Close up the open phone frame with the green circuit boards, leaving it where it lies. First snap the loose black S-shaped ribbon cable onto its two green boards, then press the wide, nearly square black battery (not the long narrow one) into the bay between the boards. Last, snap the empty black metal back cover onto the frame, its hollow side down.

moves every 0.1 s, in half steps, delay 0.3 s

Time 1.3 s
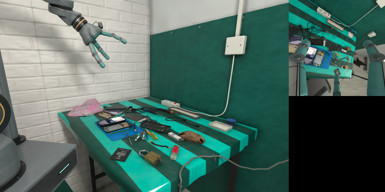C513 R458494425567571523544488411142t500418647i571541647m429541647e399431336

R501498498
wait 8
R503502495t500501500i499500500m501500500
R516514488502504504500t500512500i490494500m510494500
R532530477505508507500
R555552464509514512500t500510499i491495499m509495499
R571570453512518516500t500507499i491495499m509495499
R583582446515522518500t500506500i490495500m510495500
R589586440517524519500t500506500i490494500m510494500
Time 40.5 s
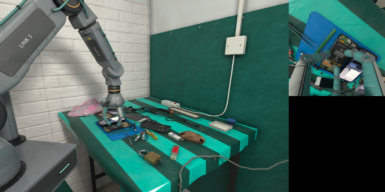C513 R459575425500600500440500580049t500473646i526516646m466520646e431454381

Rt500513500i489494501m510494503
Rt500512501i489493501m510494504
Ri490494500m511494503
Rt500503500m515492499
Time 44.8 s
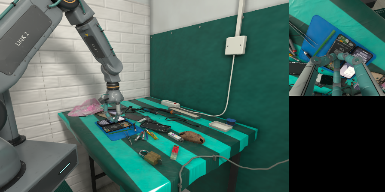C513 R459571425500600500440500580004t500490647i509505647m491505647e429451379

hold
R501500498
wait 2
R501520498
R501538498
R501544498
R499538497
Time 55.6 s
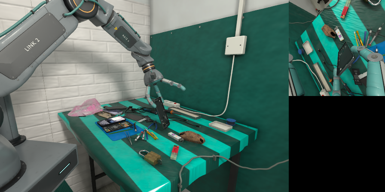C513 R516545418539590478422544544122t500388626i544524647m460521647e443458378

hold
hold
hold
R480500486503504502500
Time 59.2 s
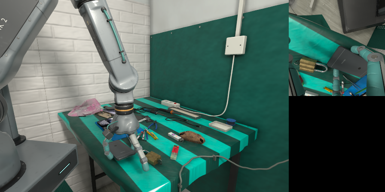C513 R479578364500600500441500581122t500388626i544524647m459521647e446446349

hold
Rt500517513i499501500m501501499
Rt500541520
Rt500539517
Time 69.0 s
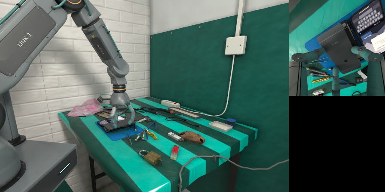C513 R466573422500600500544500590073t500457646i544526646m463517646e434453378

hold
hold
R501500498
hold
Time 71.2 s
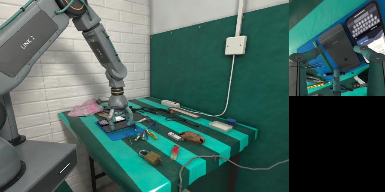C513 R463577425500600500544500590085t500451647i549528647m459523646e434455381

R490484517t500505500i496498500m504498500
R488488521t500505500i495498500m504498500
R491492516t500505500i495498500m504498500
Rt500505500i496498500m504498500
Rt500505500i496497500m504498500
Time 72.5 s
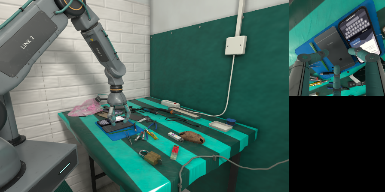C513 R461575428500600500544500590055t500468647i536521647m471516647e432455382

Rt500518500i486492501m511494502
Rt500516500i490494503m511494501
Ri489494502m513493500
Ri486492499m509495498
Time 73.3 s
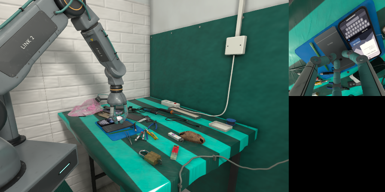C513 R461575428500600500544500590014t500490647i519511649m489507647e432455382

hold
hold
R501510498
R501520498
R501524498
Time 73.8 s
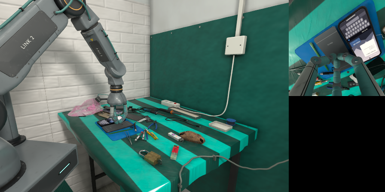C513 R461575428500600500544500590004t500490647i509505647m492505646e432455382

R501520498
R499518497
R499518497
R499524497
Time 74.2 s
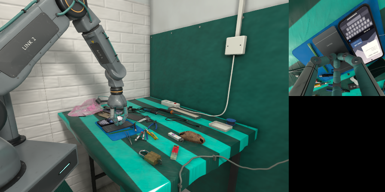C513 R462578429500600500544500590004t500490647i509505647m492505646e433456383

R498530499m499500501
Rt500499501
R499530497t500499502i500500501m499500502
R499530497i500500502
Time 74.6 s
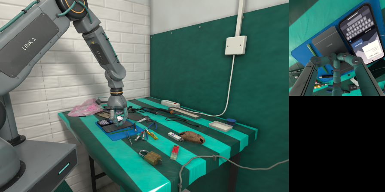C513 R462578428500600501544500590003t500490646i509505646m492505646e433457384

Rt500499503m498500503
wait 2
R499520497
R499508497
R499494497
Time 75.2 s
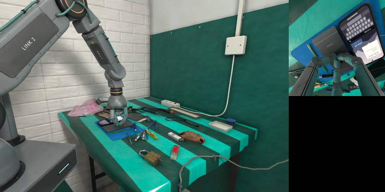C513 R462578429500600501544499590003t500491647i508505647m492505647e433457384

R500480496t500498499i501499499m499499499
R500462496t500497497i501499497m498499497
R499448497i501500498m499500497
R499456497t500500499i500501500m500501500
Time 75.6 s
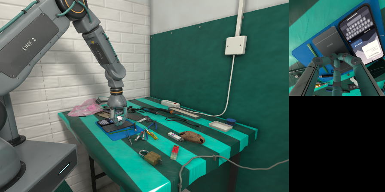C513 R461578429500600500544500590003t500491648i508505648m492505648e433457384

Rt500501501
hold
hold
hold
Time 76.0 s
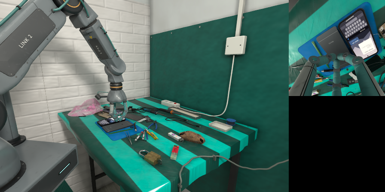C513 R461572428500600500544500590005t500489645i509505646m491505645e431454381

hold
R497486494505500496500t500488500i511506500m489506500
R493472489512500491500t500476500i521512500m479512500
R488452481522500485500t500469500i527515500m473515500
R484440475530500480500
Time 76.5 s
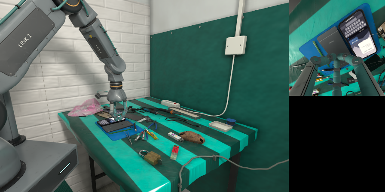C513 R461571428500600500544500590005t500490646i509505646m491505647e431453380

R481430469535500479500m488507500
R479424468538500478500i505503500
R480424466538500478500
R481428469536500477500
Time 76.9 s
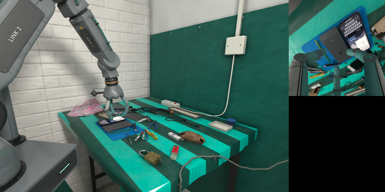C513 R460564426508599512544486589064t500459647i534520647m466520647e426447373

R485438473530500480500
R487450479525500484500
R492468486
hold
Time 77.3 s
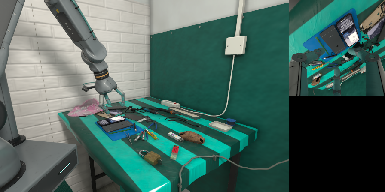C513 R457552422520593532540463584070t500457646i537521647m463521647e417437358

R500492496504500498500
hold
hold
hold
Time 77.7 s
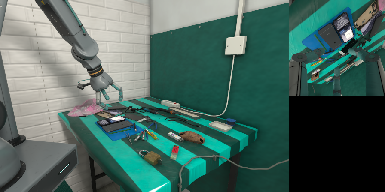C513 R456547420525588539538454580070t500457646i537521647m463521647e411434350

hold
hold
hold
hold
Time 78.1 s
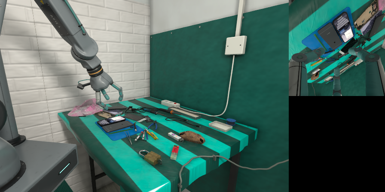C513 R456547420525588540538453580070t500457646i537521647m463521647e411434349

hold
hold
hold
hold
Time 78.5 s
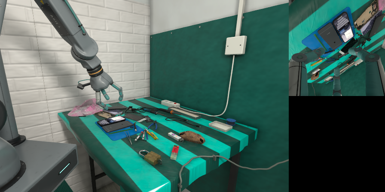C513 R456547420525588540538453580070t500457646i537521647m463521647e411434349

done
